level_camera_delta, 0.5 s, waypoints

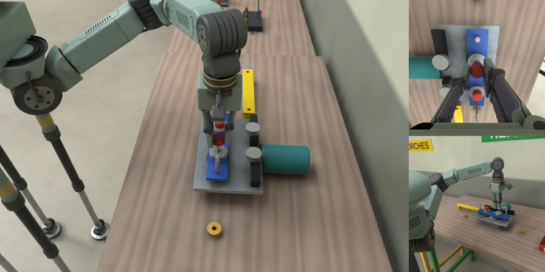R 25 518 517, 0 100 0, -100 0 7, 23. Base. Camera 670, -1 71 71, 100 1 0

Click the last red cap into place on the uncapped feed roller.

R500513500500500500491 B500500500
